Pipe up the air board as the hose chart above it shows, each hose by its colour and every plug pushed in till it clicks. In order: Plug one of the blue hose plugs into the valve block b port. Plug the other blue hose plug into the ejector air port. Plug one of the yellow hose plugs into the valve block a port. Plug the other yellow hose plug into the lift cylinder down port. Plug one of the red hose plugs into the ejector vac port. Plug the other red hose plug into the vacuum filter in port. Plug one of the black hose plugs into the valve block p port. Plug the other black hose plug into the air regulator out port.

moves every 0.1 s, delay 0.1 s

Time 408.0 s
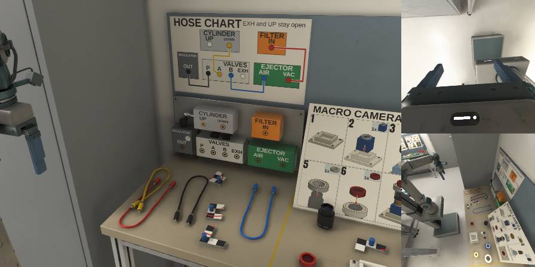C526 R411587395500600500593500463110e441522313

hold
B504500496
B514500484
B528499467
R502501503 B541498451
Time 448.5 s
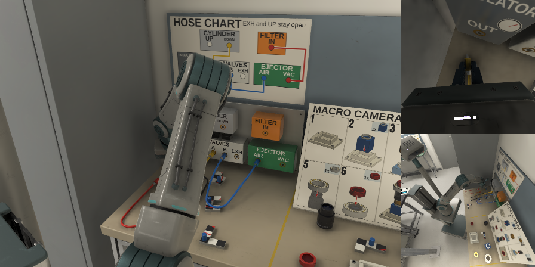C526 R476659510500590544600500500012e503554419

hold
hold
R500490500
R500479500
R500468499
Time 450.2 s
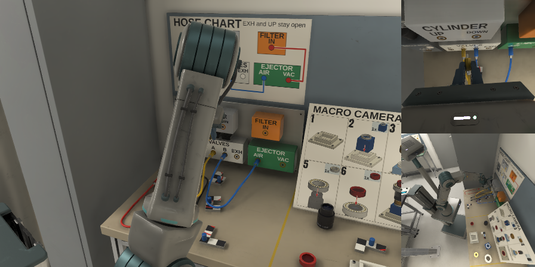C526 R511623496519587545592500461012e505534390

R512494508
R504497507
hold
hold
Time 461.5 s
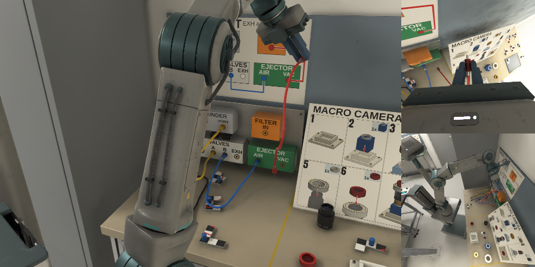C526 R568561466561579509565457437012e502529380

R499548503499501498500
R497549502499500499500
R497549502499499499500
R497549502499498500500
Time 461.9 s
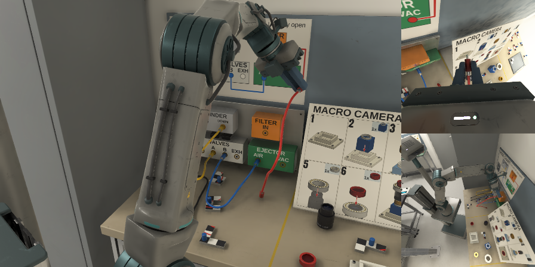C526 R568583468564577508563454437012e502529381

R496549503499497500500
R495549504499497500500
R494548504499496500500
R494548505499495501500e511508511
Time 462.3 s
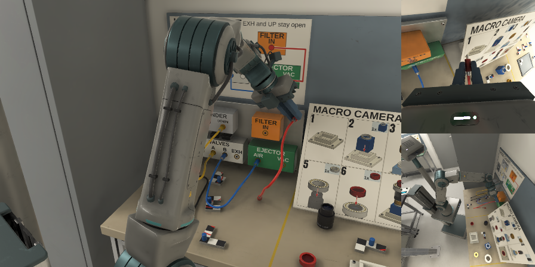C526 R566604469564577509565453441012e504531385

R494549506499494501500
R494549507499493501500
R493548508500491502500
R491547508501489503500
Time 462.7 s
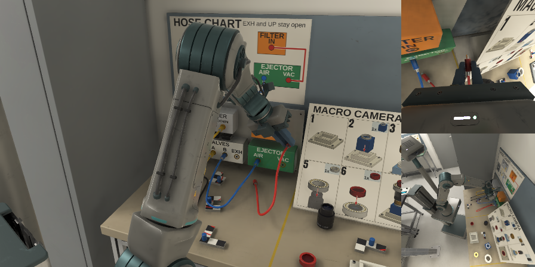C526 R563625472561578514571453448012e508535391

R492544509501487503500
R493538510501487503500
R497528511501491502500
R500518510500495501500
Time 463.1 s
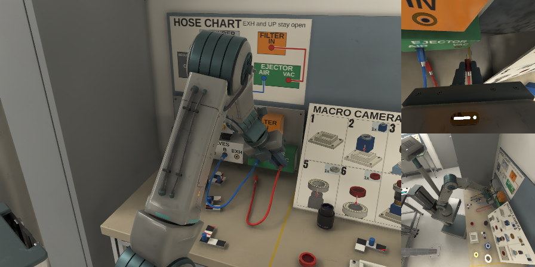C526 R560643476554580525582457461012e512540397

R501507507
hold
hold
R500500499
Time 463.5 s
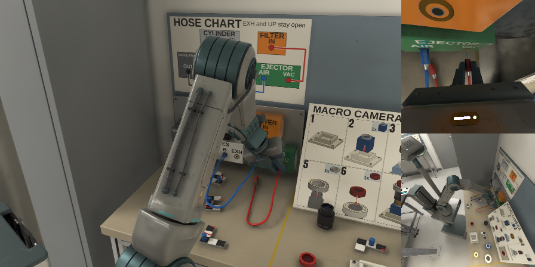C526 R560646478553580527583457464012e513541398

R500500500
R501500502500500501500
R502501504499501501500
R503501504499501501500
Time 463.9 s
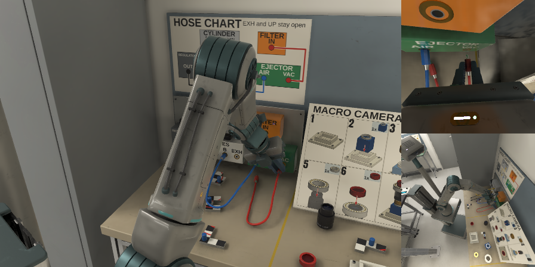C526 R560647479553581526583458463012e513542399

R502501504
R503499505
R503499506
R503500505
